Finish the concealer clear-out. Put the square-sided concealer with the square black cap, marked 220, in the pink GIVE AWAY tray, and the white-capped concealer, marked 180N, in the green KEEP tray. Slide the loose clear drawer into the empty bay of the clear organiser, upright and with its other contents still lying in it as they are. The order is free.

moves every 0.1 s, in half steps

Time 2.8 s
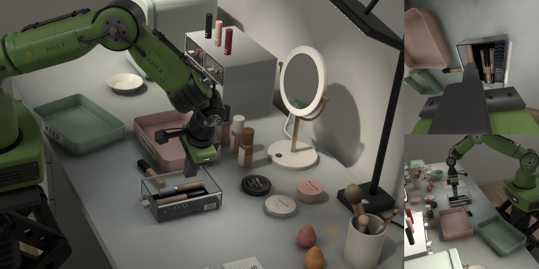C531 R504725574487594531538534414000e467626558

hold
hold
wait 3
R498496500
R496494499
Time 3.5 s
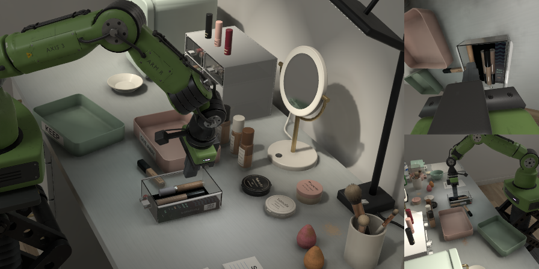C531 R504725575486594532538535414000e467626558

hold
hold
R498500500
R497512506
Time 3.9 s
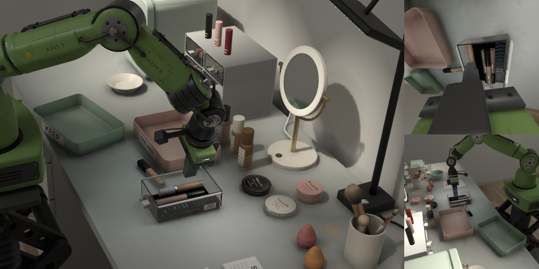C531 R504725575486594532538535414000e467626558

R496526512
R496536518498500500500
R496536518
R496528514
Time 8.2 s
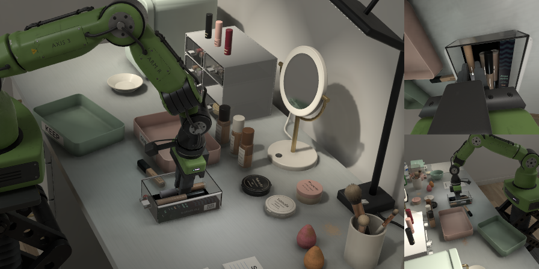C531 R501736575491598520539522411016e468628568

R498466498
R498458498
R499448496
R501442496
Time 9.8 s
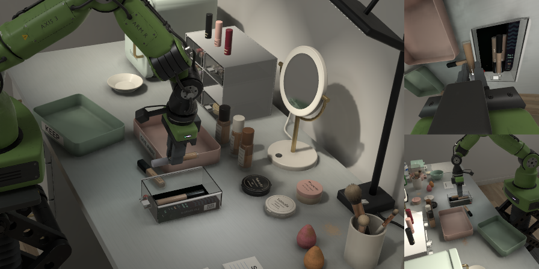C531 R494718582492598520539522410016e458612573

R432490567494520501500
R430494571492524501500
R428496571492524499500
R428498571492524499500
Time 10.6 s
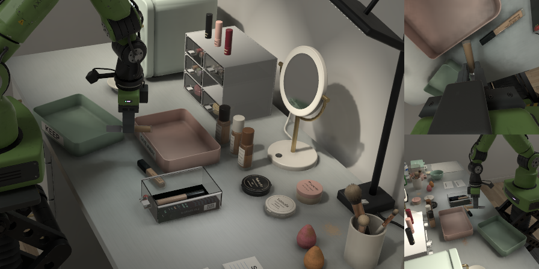C531 R464717613498599511505511401016e439600595

R428496571492524501500
R428496571492526501500
R428498569492526499500
R428500569494524499500
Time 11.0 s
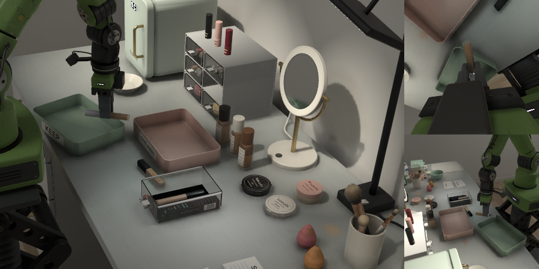C531 R448717629500600505487505401016e429599606

R430502567494524499500
R442520555494520499500
R458540541496514499500
R477556523498508500500
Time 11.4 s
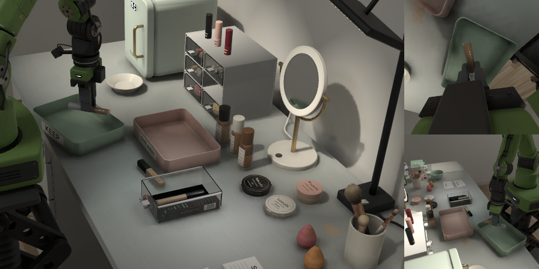C531 R435722641500600500472500404016e423604616

R493562507e506550541
R498552498e510544532
R499538496502502500512e509532521
R498526498
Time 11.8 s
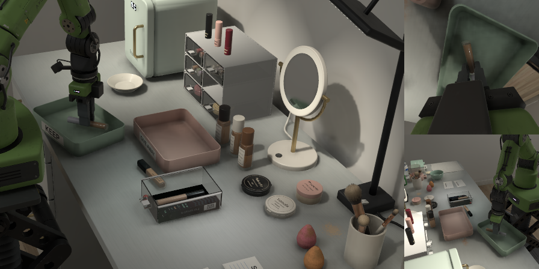C531 R434734642500600500470500404016e424613623

R500520498
hold
R500500498
hold
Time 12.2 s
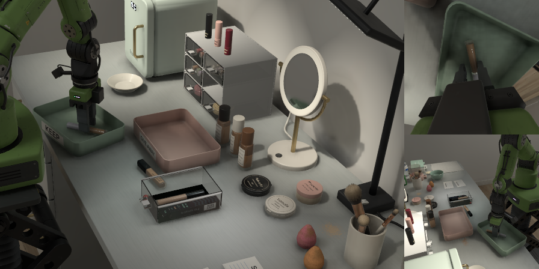C531 R435737642500600500470501405028e425616625

hold
hold
hold
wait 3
R501498496
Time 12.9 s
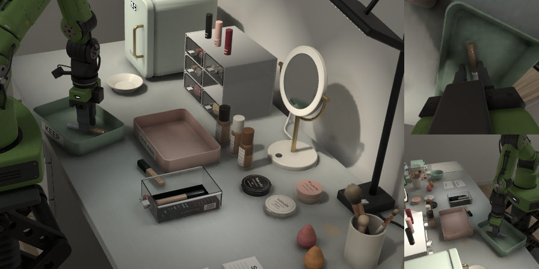C531 R435737642500600500470501405028e425616625

hold
hold
hold
R498482498
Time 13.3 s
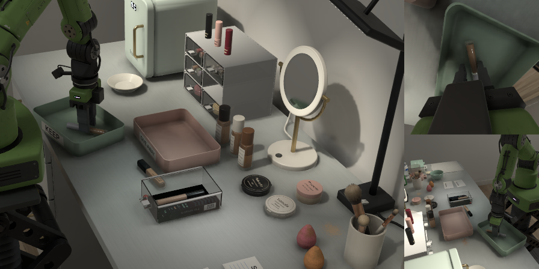C531 R435737642500600500470500405028e425616625

R500464498
R500448498
R503438492
R512434484500504500500
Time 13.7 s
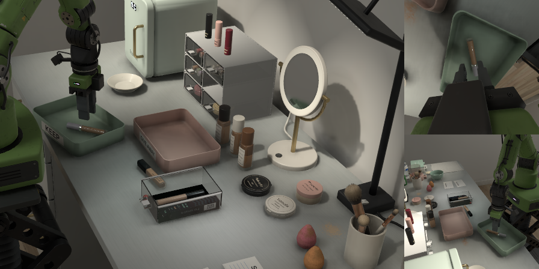C531 R435725641501600501470501405028e423608619

R526440471500510500500
R545458454500520500500
R559476439500530500500
R566490428500534502500
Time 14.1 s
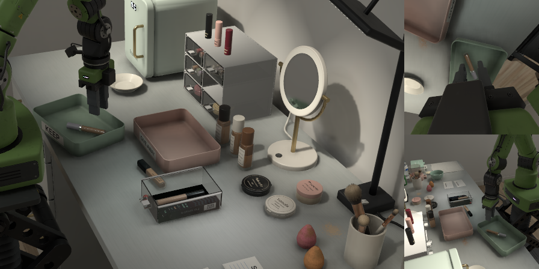C531 R446718631501600501454501411028e426601610

R571496425500536502497
R571498425500534500500
R571498425500534500500
R571498425500534500500
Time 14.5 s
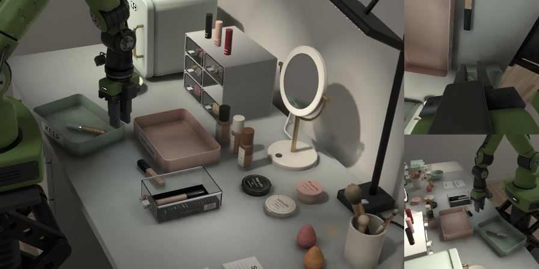C531 R462718615500600500432500426025e435600601

R571498425500534500500
R568502429500532500500
R564506434500530500500
R552512445500520500500
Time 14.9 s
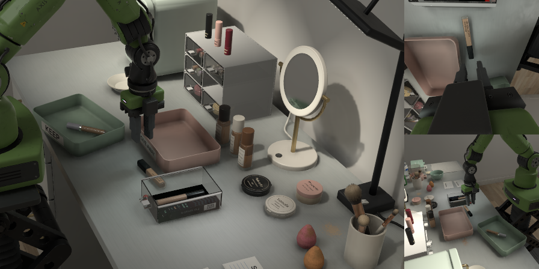C531 R476719600500600500417500444025e444603593

R540518457500510500500
R526520469
R517516480
R510508489
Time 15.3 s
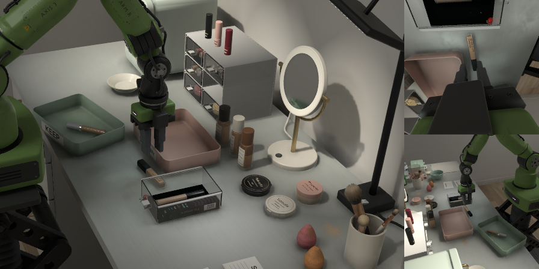C531 R482723595499600500416500446025e450607590

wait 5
R498498500
hold
hold
hold
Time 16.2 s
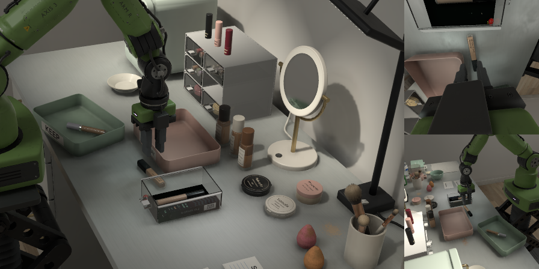C531 R482723595500600500416500446025e450608590

R493510495
R487524492498498498500
R489540492
R495550495
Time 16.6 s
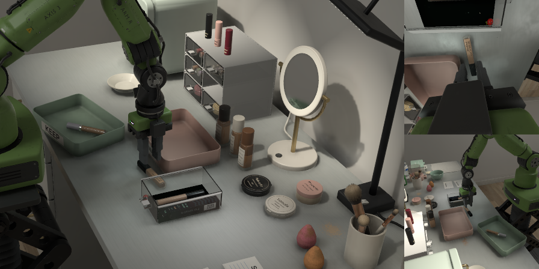C531 R480730594500600499416500445025e452611592

R499548496
R498538498
R498528500
R498520500
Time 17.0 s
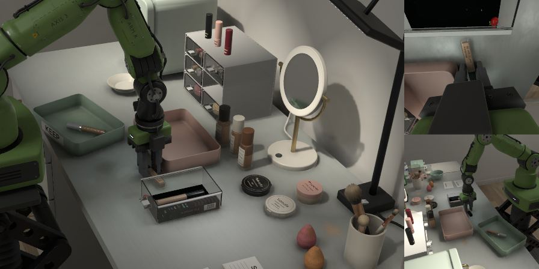C531 R480738594500600499416500445025e457618593

R500510498
hold
hold
R498496498500500500475
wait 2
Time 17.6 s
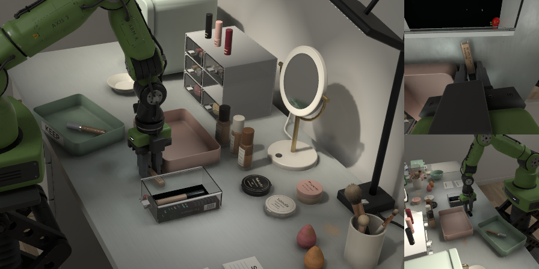C531 R480739593501600499416500445025e457619593

hold
hold
hold
R500496500
R500482500
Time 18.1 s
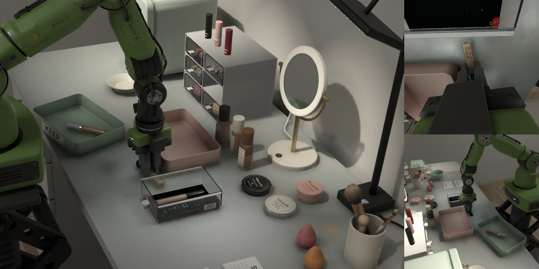C531 R480739594500600499416500445017e457619593

R498466500
R498450498
R498440498e470458496
R498448498
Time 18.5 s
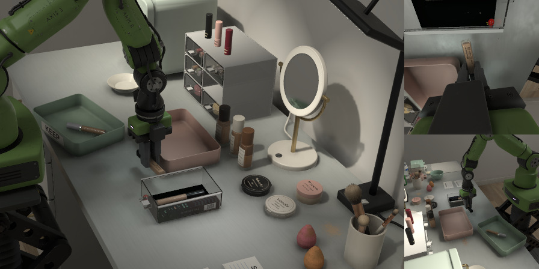C531 R480730594501600499416500445017e452612592

R498464500
R500480500
R500492498
hold
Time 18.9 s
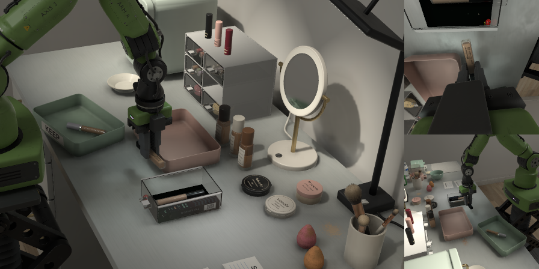C531 R480725594500600499416500445017e450608591

hold
R507494511
R515488524
R521486537
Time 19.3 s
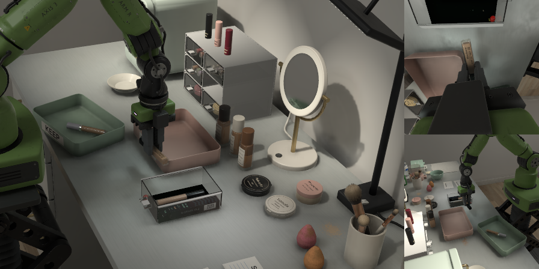C531 R482723597501600499416500445017e450608592

R527486542500496500500
R527490540500482500500
R525494536502470500500
R522498533502466498500
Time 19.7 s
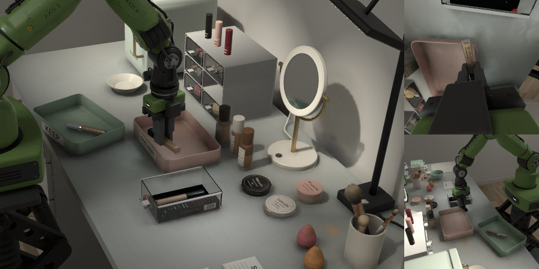C531 R488722606500600500426500433017e450611595

R522500533502464498500
R522500533500464500500
R522500533500464500500
R522500533500464500500
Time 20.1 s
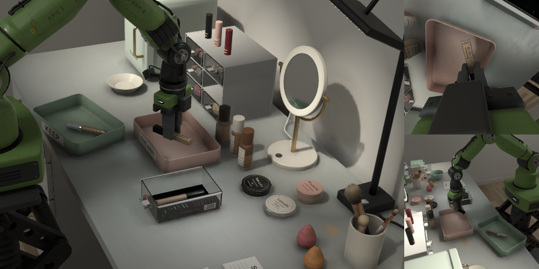C531 R493723614500600500447500415017e451615599

R520502531500466500500
R517508527502468498500
R515518522502472498500
R510534516500484500500
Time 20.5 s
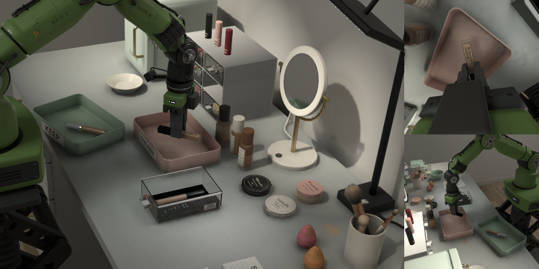C531 R497726620500600500467500406017e453621602

R505546509500494500500
R504546503
R500540498500500500513
R498530498
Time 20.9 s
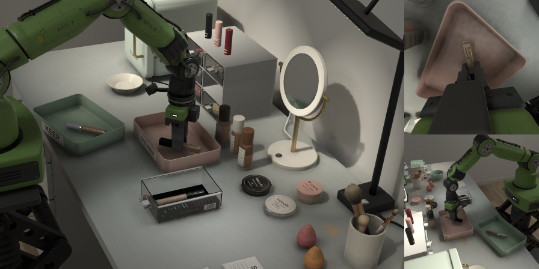C531 R497736621500600500468500405017e456629604

R498520498
R500508498
R498502498
hold
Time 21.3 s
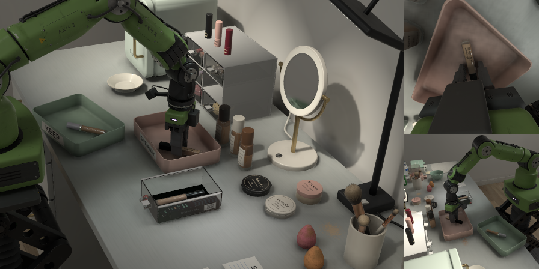C531 R497738621500600500468500405030e457631605

hold
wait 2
R500482498
R500464498
R498446498
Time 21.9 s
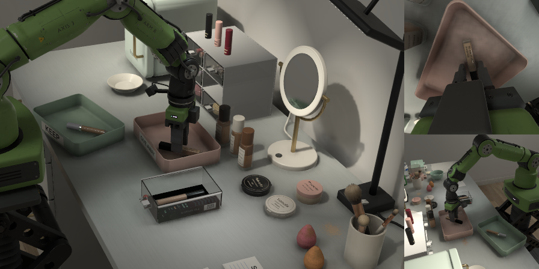C531 R497735621500600500468500405030e456628604

R497434494500500500503
R494432483500496498500
R489440466500492498514
R485458447500480498500
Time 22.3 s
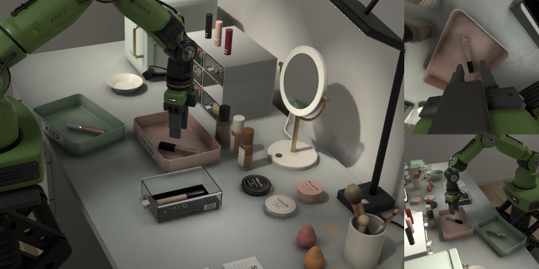C531 R496722617501600500471501404044e452617601

R481478433501470496511
R478492422501466496500e486472484
R475496418501466496511
R473498416501466496500
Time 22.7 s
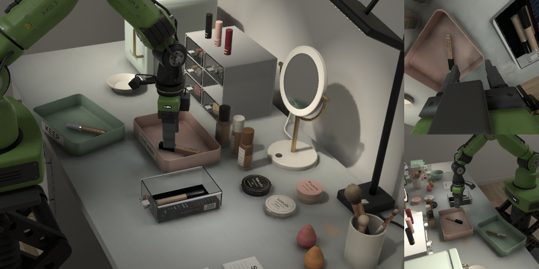C531 R492719602504600501495502400066e449610597

R474500414499466496511
R476500414499466494500
R476500414501466494511
R475502416501464496500
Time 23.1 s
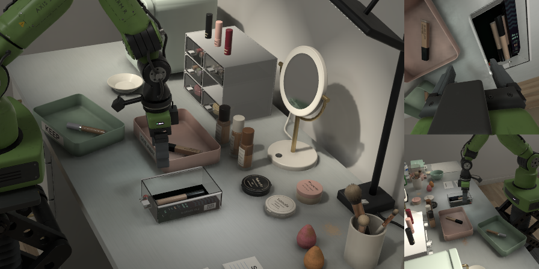C531 R486720583508600503521501402088e449606589

R473506418499466496504
R474512422499476496500
R478518428500484498500
R480526437
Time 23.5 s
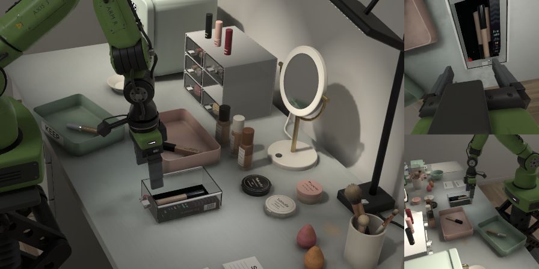C531 R481722567510599505539500408092e452607580

R484528443
R485522460
R490512472
R494506485
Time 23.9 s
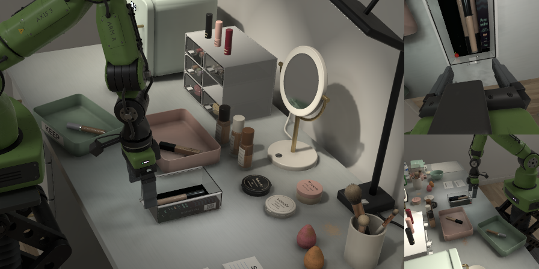C531 R478728557510599505540501408092e457611574

R497502494
hold
hold
hold
R498510498500500500486
